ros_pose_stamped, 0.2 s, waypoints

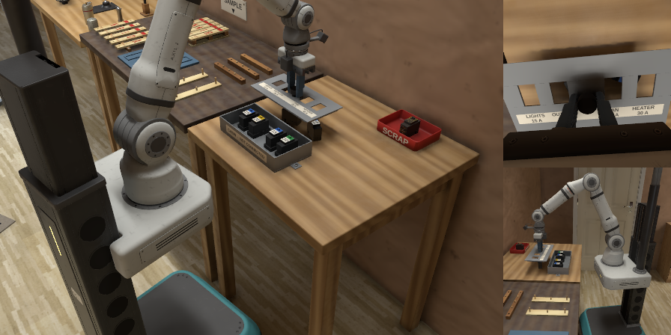R 551 -42 118, 0 0 -100, -19 -98 0, 27. Base. Camera -425 -845 790, 56 57 -60, 70 -71 -3
pose: {position: {x: 0.5506, y: -0.0420, z: 0.1177}, orientation: {x: -0.996, y: 0.094, z: 0.000, w: 0.001}}
gripper: {position: 0.0270}
base: {forward: 0.0000, left: 0.0000, turn_left: 0.000}

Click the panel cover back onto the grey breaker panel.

pose: {position: {x: 0.4571, y: -0.0402, z: 0.1160}, orientation: {x: -0.996, y: 0.094, z: 0.002, w: 0.001}}
gripper: {position: 0.0000}
base: {forward: -0.0001, left: 0.0000, turn_left: 0.000}
